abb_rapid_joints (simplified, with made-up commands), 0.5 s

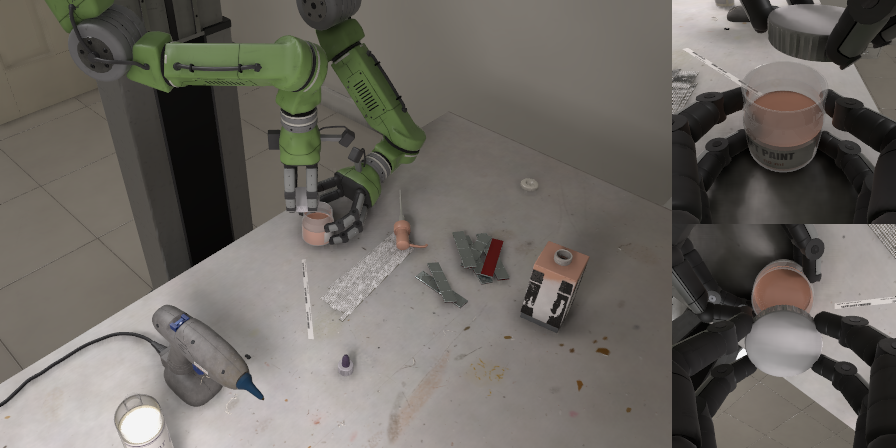R joints -33 -25 35 85 141 117 -142, 334 -35 97, 0 0 -100, 71 -70 0, 42, tips 19 -29 146, 18 29 146, -18 29 146, -18 -30 146. L joints 7 7 1 36 105 -99 -15, 352 -12 28, 2 -96 -27, -100 -3 0, 47, tips 19 31 146, 18 -32 146, -18 -34 146, -18 34 146. Torso joints 833. Camera 989 -619 782, -53 54 -65, 71 70 0
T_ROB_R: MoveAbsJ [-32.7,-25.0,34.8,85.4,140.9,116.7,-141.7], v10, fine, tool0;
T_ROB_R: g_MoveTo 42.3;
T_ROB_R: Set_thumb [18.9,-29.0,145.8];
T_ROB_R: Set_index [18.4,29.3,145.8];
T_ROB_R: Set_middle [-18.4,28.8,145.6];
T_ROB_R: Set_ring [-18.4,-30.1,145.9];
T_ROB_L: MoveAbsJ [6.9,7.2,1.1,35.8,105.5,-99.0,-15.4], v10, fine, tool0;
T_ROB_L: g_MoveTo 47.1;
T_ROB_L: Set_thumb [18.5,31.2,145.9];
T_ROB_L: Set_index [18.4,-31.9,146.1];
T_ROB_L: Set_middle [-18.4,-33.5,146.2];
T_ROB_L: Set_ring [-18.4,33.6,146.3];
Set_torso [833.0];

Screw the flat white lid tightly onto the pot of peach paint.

T_ROB_R: MoveAbsJ [-33.1,-22.8,33.9,83.4,141.5,115.7,-140.8], v30, fine, tool0;
T_ROB_R: g_MoveTo 27.5;
T_ROB_R: Set_thumb [18.4,-7.5,138.6];
T_ROB_R: Set_index [18.4,-2.1,134.0];
T_ROB_R: Set_middle [-18.4,-2.0,133.9];
T_ROB_R: Set_ring [-18.4,2.2,133.8];
T_ROB_L: MoveAbsJ [6.9,7.4,0.9,35.4,105.6,-99.0,-15.5], v10, fine, tool0;
T_ROB_L: g_MoveTo 32.4;
T_ROB_L: Set_thumb [18.4,11.8,140.1];
T_ROB_L: Set_index [18.4,-0.8,135.5];
T_ROB_L: Set_middle [-18.4,-0.5,135.0];
T_ROB_L: Set_ring [-18.4,0.4,134.8];
